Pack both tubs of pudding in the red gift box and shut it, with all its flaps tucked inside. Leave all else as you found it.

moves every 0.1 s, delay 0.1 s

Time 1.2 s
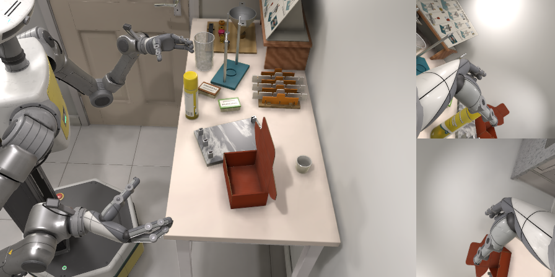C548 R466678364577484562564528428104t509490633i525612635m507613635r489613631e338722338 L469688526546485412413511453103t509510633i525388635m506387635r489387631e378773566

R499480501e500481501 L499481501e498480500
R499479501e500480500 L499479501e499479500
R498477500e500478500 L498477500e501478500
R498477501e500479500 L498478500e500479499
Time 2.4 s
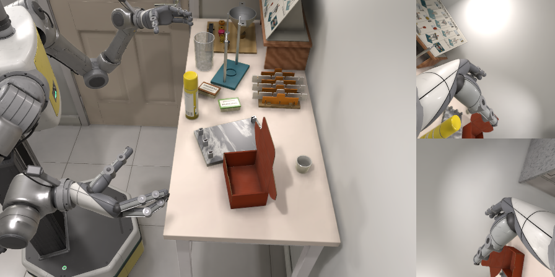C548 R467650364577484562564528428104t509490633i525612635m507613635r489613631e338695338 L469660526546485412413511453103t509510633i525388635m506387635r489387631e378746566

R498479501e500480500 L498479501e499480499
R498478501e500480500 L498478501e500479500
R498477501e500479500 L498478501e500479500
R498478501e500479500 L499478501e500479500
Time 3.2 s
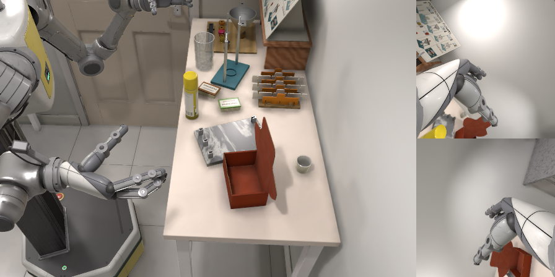C548 R467635364577484562564528428104t509490633i525612635m507613635r489613631e337678339 L469645526546485412413511452103t509510633i525388635m506387635r489387631e376729565

hold
hold
hold
hold
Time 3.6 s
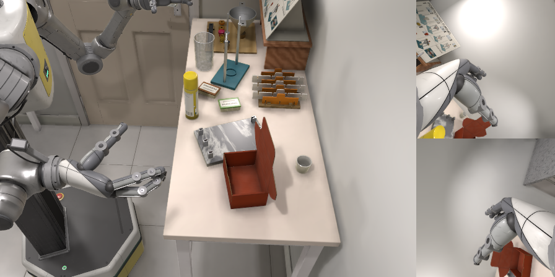C548 R467635364577484562564528428104t509490633i525612635m507613635r489613631e337678339 L469645526546485412413511453103t509510633i525388635m506387635r489387631e376729565

hold
B500498500
B499490502
B497479504
B496468506
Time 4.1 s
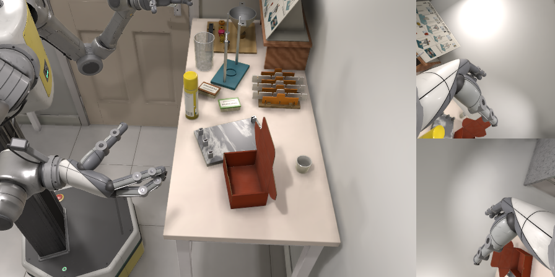C548 R468634361576484563565527429104t509490633i525612635m507613635r489613631e339678335 L470645523546484413413511452103t509510633i525388635m506387635r489387631e377729561

B495458507
B494449508
B494442510
B494439511
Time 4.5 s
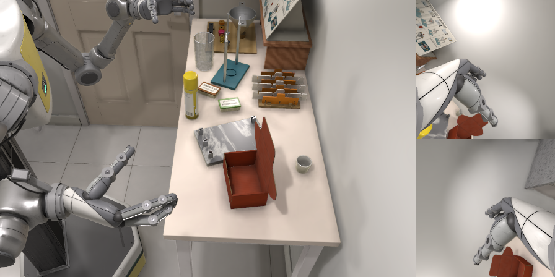C548 R476635341574484565566527431104t509490633i525612635m507613635r489613631e346678314 L473645503549485414414511450103t509510633i525388635m506387635r489387631e379729542

B493437511
B493438510
B493441510
B494447509
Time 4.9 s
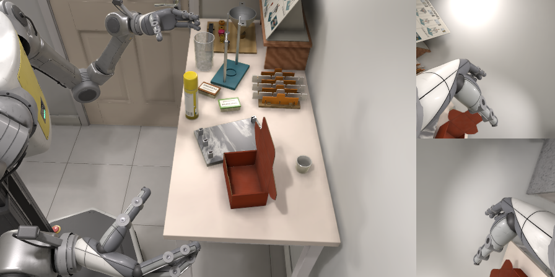C548 R486635319572484567569528433104t509490633i525612635m507613635r489613631e357678289 L478645480551485416416511447103t509510633i525388635m506387635r489387631e382729517

B495455508
B496464506
B497474505
B498486503
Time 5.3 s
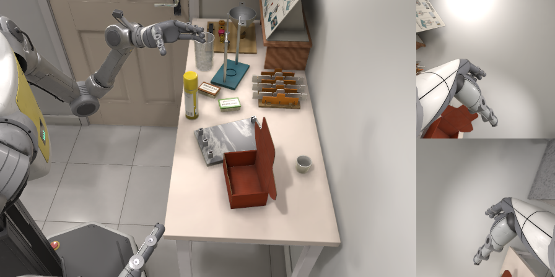C548 R491635308571484568570528434104t509490633i525612635m507613635r489613631e364678273 L481645470553485416417511446103t509510633i525388635m506387635r489387631e385729502

hold
hold
hold
hold
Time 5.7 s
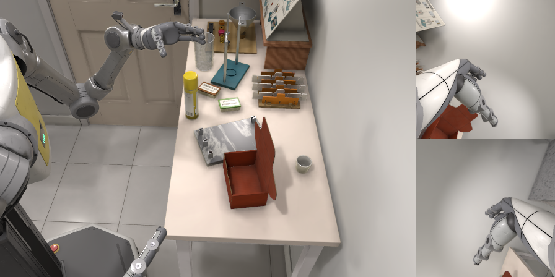C548 R491635309571484568570527434104t509490633i525612635m507613635r489613631e365678272 L480645470553484417417511445103t509510633i525388635m506387635r489387631e385729501

hold
hold
hold
L498499502
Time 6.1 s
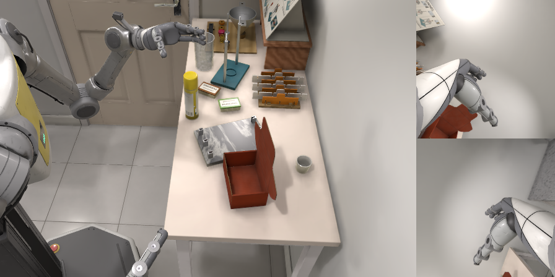C548 R492635308571484568570528434104t509490633i525612635m507613635r489613631e365678272 L481645469553485416417511445103t509510633i525388635m506387635r489387631e385729501

hold
hold
Lm500501500
Li497500500m499516499r500509501
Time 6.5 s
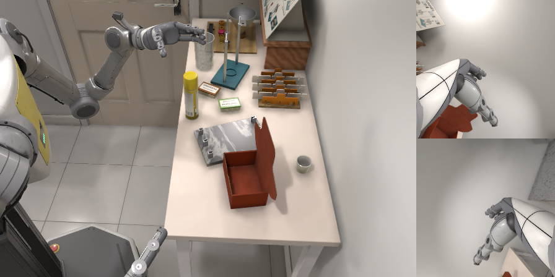C548 R492635308571484568570528434104t509490633i525612635m507613635r489613631e365678272 L481645469553485416417511445103t509510633i525388635m506388635r489387631e385729501

Li494500500m498543486r499540495
Li493500500m500558461r500566467
Li495500500m501545450r500555446
Li497500500m502521462r502526452
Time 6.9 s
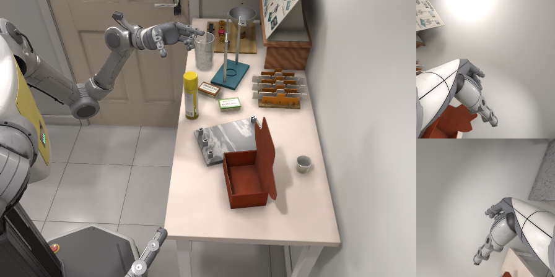C548 R491635308571484568570528434104t509490633i525612635m507613635r489613631e365678272 L481645469553485417417511445074t509510633i517388634m506451591r488456589e385729501

Lr501504473
Lm500501494
Lm500500498r500500495
Rm500499500
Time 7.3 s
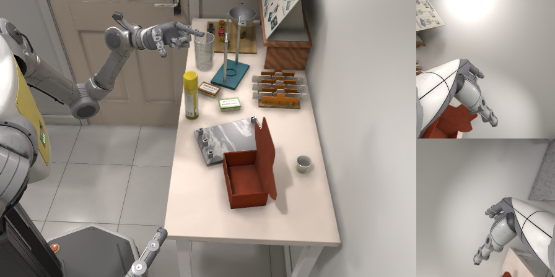C548 R491635308571484568570528434104t509490633i525612635m507613635r489613631e365678272 L481645469553485417417511445072t509510633i516389635m506453580r489457573e385729501

Ri497500500m499484499r500491501
Ri494500500m498457486r499460495
Ri493500499m499442461r500434467
Ri495500499m501455450r500445446
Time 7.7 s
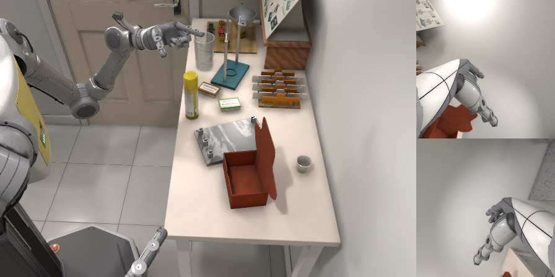C548 R491635308571484568570528434084t509490633i519612635m505568619r487569624e365678272 L481645469553485416417511445072t509510633i516389635m506453580r489457571e385729501

Rm502479462r502474452
Rm501495483r501496473
Ri499500500m501499494
Rm500500498r500500495
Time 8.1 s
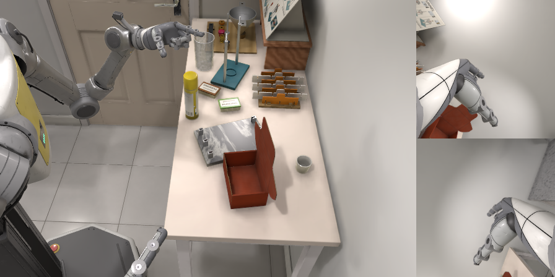C548 R491635308571484568570528434074t509490633i516612634m507547581r489543573e365678272 L481645469553485417417511445072t509510633i516389635m506453580r489457571e385729501

hold
R498500502501498501500t501505501i500491502e503504501 L498500503499502501500t500497501i500502501
R499502505503493503500t501509501i500488502e509513502 L496502506497505503500t500491502i500507502m500500499r500500499
R500505509507486506500t502511501i500486501e516519503 L495506511494511505500t501497500i500501500m501500500r501500500
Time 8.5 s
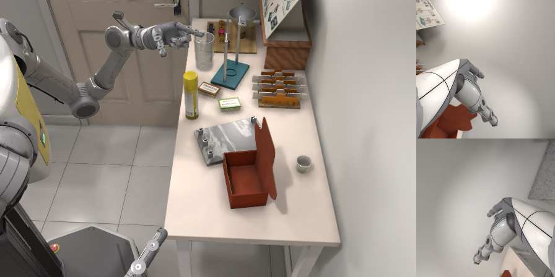C548 R491636309567484573573532440062t510497634i516602636m507547580r489543571e366680272 L480646471549484414414507450065t509505635i517393636m506453580r489457571e385728502

R501509514511478510500t502510500i500490500e523521502 L494510517490518508500t500495501i500504501r501500500
R501512520515472512500t502509500i500497500 L493513523486522510500t500503499i500498499r500500501
R502515526517468514500t500502500i500497500 L492515527482524511500m499500500e497498507
R503517532519466515500t501503500 L491516528479525511500m499500500e500501499
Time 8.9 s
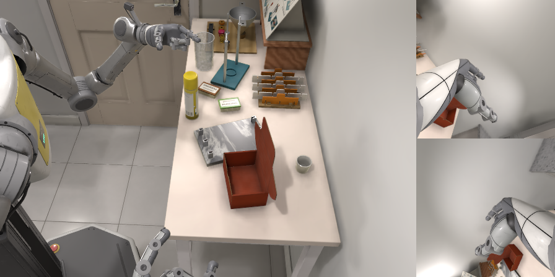C548 R491641318541476588581553476050t511506634i516596636m507547580r489543571e379689273 L477651479527472408404487476066t509506634i517393635m507453580r489457571e382726509

R505520537520467517500t500503500i500496500 L491516527477524511500e501503494
R506521543520469519500t501518499i501484499m500500497r500500498 L491517527475522511500
R506523549521471520500t500499500i500501500m500500499r501500500 L491518526473520511500
R506524555521474522500t500497500m500500501r500500501 L492518525472518512500
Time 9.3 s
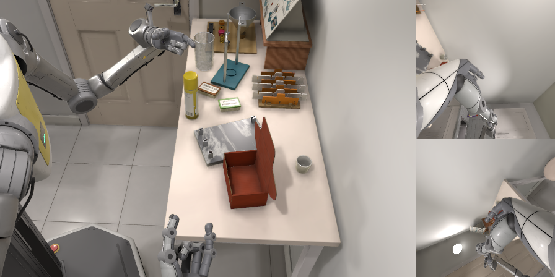C548 R493649335508454588562571532035t513515634i517585635m507547578r489543570e396696275 L473657491505442418406470516068t509507634i517392635m506453580r489457572e381728505

R507525559519478524500r500500501 L493517524471516513500
R508525562517482526500m500500501 L493517524471514514500
R508524563515486527500 L494516523471512515500
R507524563514490527500 L495516523471510515500
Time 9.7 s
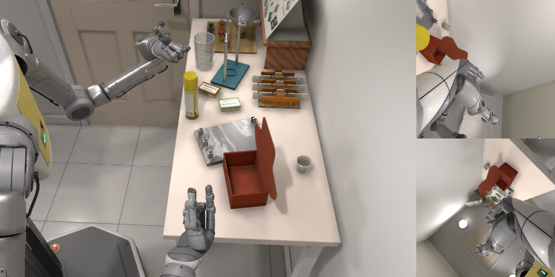C548 R497659360506433574521573565047t512508634i516594636m507547580r489543571e411706283 L471663502506414449420465549068t509507634i517392635m506453580r489457572e378732499

R507523563512493527500e521518521 L495515523471509516500e480507491
R507522564510495528500e522515520 L495515522470508517500e475507494
R507521564509496528500 L496514522470507518500e477507490
R507521563507498528500 L497513521470505518500
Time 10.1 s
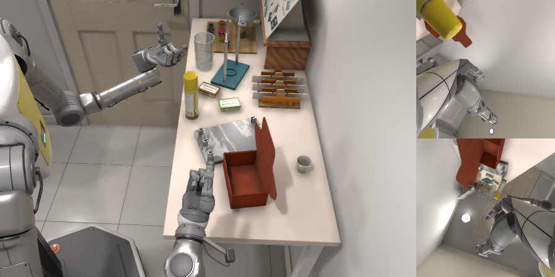C548 R502668387527427562487561578047t512508634i516594636m507547580r489543571e420714293 L470669514526404488435474572068t509507634i517392635m506453580r489457572e368735495

R507521562506499528500 L498513520471504518500
R507520562505500529500 L499513520470503517500e475504493
R507519563504501529500 L500513520470501517500e473502499
R507519563503502529500 L501514519470500518500
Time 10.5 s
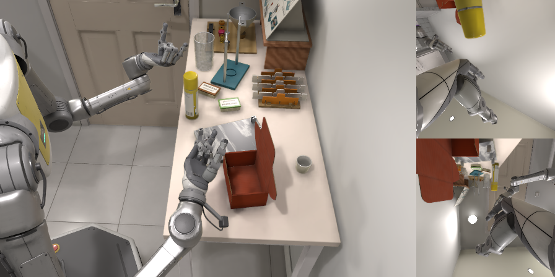C548 R507678414555438556464543583047t512508634i516594636m507547580r489543571e431720305 L472676524550417526444492582068t509507634i517392635m506453580r489457572e358737491

R507519562503502529500 L502515518470498518500
R507518561502502529500 L503515518470497518500
R508518561501502529500 L504515518470495518500
R508518561500503530500 L506517517471494518500
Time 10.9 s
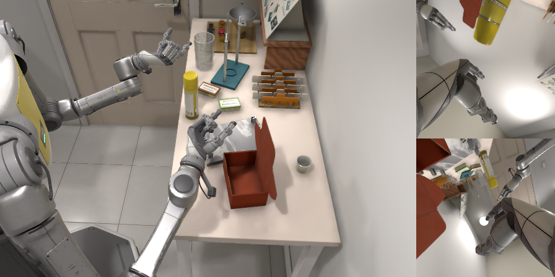C548 R512687440577463552452521585047t512508634i516594636m507547580r489543571e448719318 L474684533566453558440513579068t509507634i517392635m506453580r489457572e350736492

R508518561499504530500 L507518517471494519500
R508517561497504530500e552477547 L508520517472494520500
R508517561496504530500e548475553 L509521517472493520500
R507518561494505531500e543473558 L510523516473493522500e508473553
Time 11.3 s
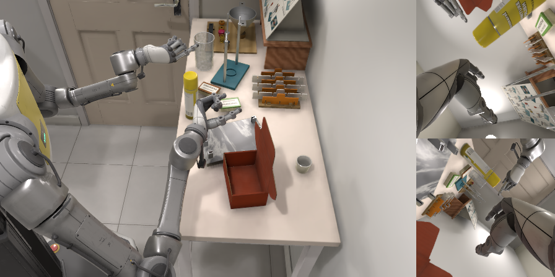C548 R517698470588506547453500588047t512508634i516594636m507547580r489543571e469712338 L479697543565507576425525562068t509507634i517392635m506453580r489457572e347730509

R507517561493505532500 L511525514474495524500
R507518561492506533500 L510526513475496525500
R506519561490507533500 L510526512476497525500
R505521560489507534500 L509525511475499526500
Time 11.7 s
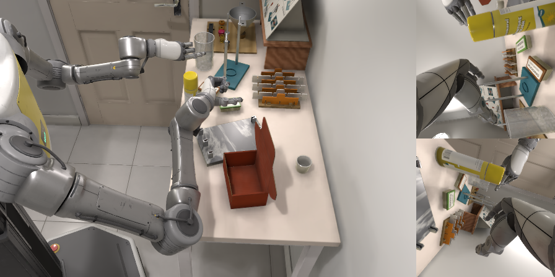C548 R520708493581545538462492592047t512508634i516594636m507547580r489543571e482699366 L483709547552549570416518551068t509507634i517392635m506453580r489457572e354715530

R504524558487508534500 L509524510474500526500
R502526553486509533500 L507522508475502524500
R500526545486510531500 L506519505477503522500e529466524
R498523534489508526500 L504514503481503517500
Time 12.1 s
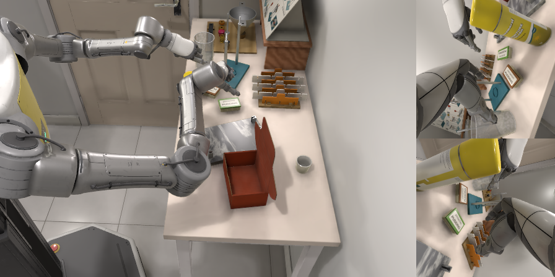C548 R520721516553583516477496597047t512508634i516594636m507547580r489543571e483683398 L486722551529584545412504548068t509507634i517392635m506453580r489457572e365699545

R497516521492506519500 L503508501486502512500
R498508509495504511500 L501503499491501507500
R498502502498502505500
hold
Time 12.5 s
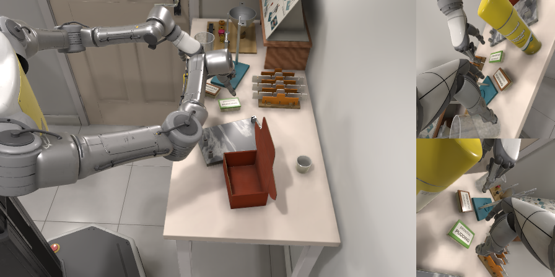C548 R519727522537593506484500599047t512508634i516594636m507547580r489543571e479676411 L486724551519593532413500550068t509507634i517392635m506453580r489457572e370694547

hold
hold
hold
hold
R498498497 L499499498
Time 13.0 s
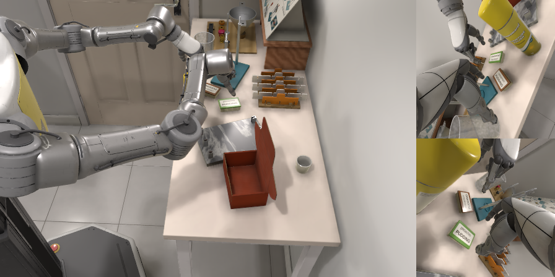C548 R519727522537593506484500599047t512508634i516594636m507547580r489543571e478676411 L486725551519593532413500549068t509507634i517392635m506453580r489457572e370694547

R498497496
hold
hold
hold
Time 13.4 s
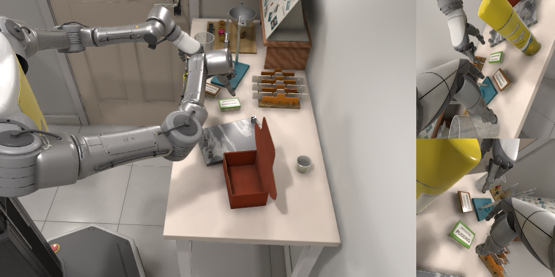C548 R519727521537593506484500599047t512508634i516594636m507547580r489543571e479676410 L486725551519593532413500549068t509507634i517392635m506453580r489457572e370694547

R499505498
R500512497
R500520497
R500527496500499500500
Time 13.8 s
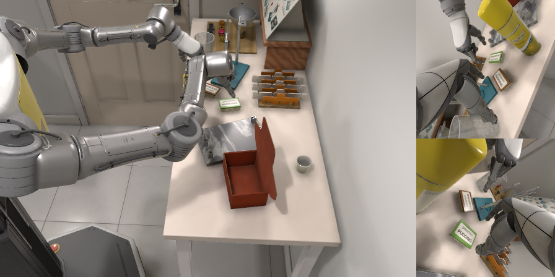C548 R519732521537593506484500599047t512508634i516594636m507547580r489543571e477678411 L486725551519593532413500549068t509507634i517392635m506453580r489457572e370694547

R500530496
R500527497
R499523497
R498518497
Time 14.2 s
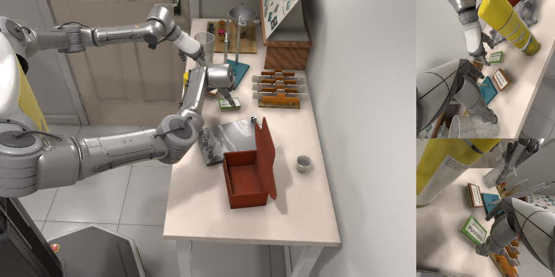C548 R520744520537593506483500598047t512508634i516594636m507547580r489543571e473683413 L486725551519593532413500549068t509507634i517392635m506453580r489457572e370694547

R499512498
R499507498
R499503498
hold
